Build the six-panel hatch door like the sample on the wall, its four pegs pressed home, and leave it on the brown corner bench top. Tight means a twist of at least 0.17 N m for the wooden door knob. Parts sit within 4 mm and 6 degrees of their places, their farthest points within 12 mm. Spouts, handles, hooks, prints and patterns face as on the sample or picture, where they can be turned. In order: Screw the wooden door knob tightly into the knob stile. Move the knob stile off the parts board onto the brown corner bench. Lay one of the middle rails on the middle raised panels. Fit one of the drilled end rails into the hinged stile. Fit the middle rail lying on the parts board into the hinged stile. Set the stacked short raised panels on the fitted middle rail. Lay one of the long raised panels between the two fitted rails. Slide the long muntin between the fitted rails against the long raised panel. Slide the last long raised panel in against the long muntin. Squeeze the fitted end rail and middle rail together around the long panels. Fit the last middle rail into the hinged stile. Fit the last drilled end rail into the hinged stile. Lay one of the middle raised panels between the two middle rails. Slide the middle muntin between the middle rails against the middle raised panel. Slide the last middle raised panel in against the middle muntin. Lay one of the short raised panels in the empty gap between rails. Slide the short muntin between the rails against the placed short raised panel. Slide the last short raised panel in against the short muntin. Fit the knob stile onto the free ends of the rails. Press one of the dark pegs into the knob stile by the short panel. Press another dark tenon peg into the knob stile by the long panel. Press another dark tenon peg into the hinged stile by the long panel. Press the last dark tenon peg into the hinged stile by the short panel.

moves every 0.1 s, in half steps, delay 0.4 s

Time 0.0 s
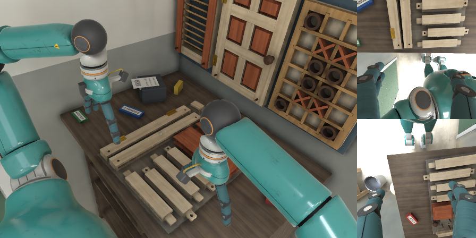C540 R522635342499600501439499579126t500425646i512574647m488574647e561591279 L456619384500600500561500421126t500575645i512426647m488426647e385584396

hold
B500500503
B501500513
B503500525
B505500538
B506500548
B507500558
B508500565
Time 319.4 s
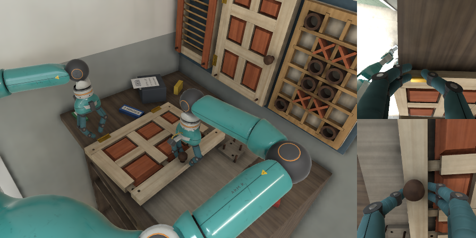C540 R514671402498600499429499570037t500473645i512527646m488527646e564609346 L433672429516598485569500572018t500518646i512483647m488483646e356621408

R500506500 L502500499
hold
hold
hold
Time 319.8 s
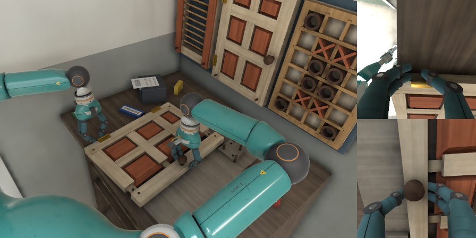C540 R514676403498600498429499570037t500473645i512527646m488527646e564611347 L433676428516598485569500573018t500518646i512483647m488483646e356622408

Lm500500501
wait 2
R501502502
hold
R500502503
R499502506
R496502505
R495502506 Lm500500499
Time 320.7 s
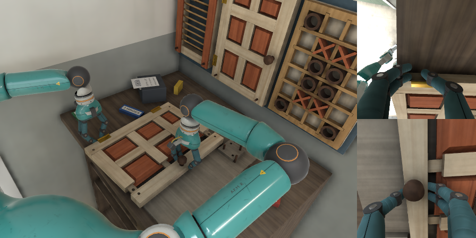C540 R514676403498600499429499570037t500473645i512527646m488527646e565611347 L434675427516598485569500573018t500518646i512483647m488483647e356622408

R495502506
R493502508
R492502509
R492502509
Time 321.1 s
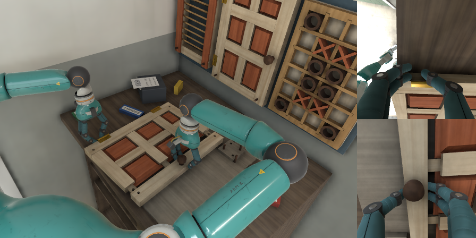C540 R514676404498600499429499570037t500473645i512527646m488527646e564611348 L434675427516598485569500572018t500518646i512483647m488483647e356622408

Lm500501500
R495502504
hold
R495502504
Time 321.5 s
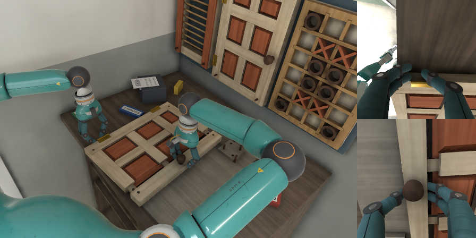C540 R513676405498600498428500570037t500473645i512527646m488527646e563611349 L434676427516598485569500572018t500518646i512483647m488482646e356622408

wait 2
Lm500502500
R498502504501500502500
R499502506
R498502507500500500500
hold
R498502507500500500500
R496502505
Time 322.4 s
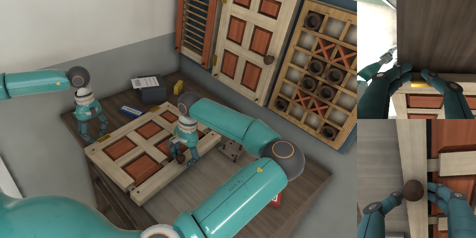C540 R513676405498600499428499569037t500473645i512527646m488527646e563611349 L433675427516598485569500572018t500518646i512483647m488483647e356622408

R496502505e495494504
hold
hold
hold
